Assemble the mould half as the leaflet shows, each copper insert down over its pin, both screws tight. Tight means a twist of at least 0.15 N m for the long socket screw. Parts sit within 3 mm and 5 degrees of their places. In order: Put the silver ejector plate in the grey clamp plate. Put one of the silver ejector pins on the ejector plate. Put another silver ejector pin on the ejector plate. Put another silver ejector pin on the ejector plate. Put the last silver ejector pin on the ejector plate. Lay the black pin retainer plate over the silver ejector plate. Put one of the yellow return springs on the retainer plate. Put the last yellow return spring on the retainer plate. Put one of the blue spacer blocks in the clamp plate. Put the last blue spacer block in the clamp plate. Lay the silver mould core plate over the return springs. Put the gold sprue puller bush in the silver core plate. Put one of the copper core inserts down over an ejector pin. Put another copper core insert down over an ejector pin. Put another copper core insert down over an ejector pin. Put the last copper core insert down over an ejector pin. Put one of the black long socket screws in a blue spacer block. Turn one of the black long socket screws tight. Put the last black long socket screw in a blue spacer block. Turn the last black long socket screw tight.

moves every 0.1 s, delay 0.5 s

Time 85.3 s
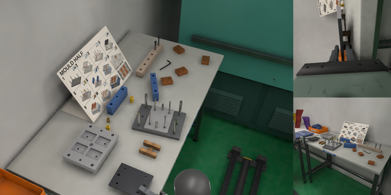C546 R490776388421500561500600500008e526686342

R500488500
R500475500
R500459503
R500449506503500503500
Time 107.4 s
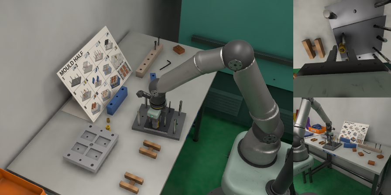C546 R509767465500600500544500590030e572649437

R442496502500462500500
R442500501500461500503
R441502500500461500500
R441505501500462500500
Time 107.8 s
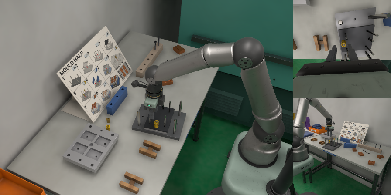C546 R503752465500600500529500596033e576647436

R443511502500463500500
R452525501500469500500
R468543501500479501500
R483547500500488501500
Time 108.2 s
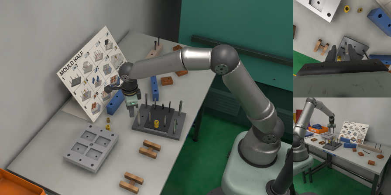C546 R474750465501600500465500594036e556660442

R493538500
R499523500
R501509500
hold
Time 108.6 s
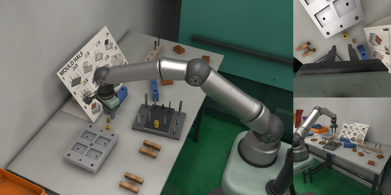C546 R455757466501600500429501570036e542675446

hold
hold
hold
R500509501
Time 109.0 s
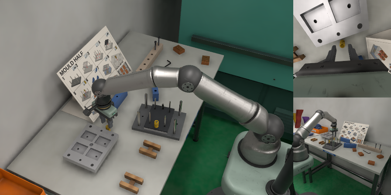C546 R452771466501600500424501565036e536685448

R501517502
R501520502
R501517501
R500511500
R500505500500500501464
hold
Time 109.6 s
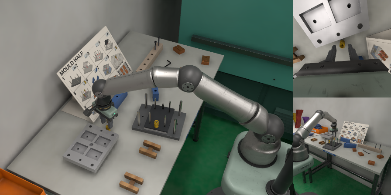C546 R452773466501600500424500566036e536685448

hold
hold
R500498500
R500489500
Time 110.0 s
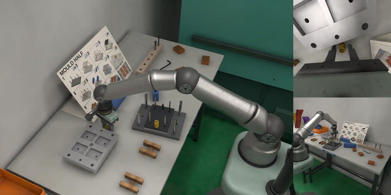C546 R453780467501600500424500566036e535688449

R500477500
R500462500
R500451500
R502445500500500499500
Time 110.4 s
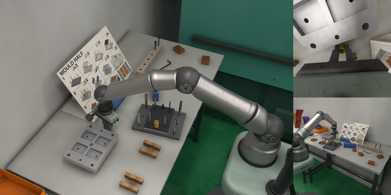C546 R453780467500600500424500566019e535687449

R506445502500501499500
R521456509500505500500
R539470516500509500500
R550484520500512500500e537461498
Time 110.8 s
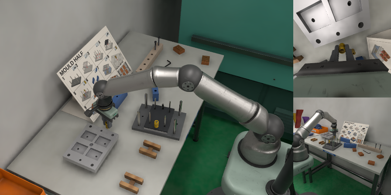C546 R453770467500600500424499566019e537683449

R553495521500512499500
R554499522500512499500
R555499523500513499500
R555499522500513500500
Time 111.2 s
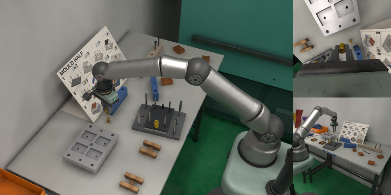C546 R459747469500600501428499569019e548669448

R554500522500513500500
R554503522500512499500
R552509520500512499500
R541523516500510499500
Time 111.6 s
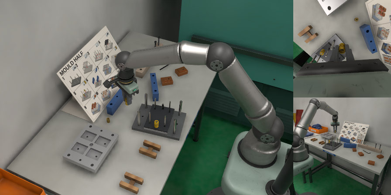C546 R480744477500600501440499580019e561658448

R528535512500506500500
R514534506500503500500
R505523502
R501512500
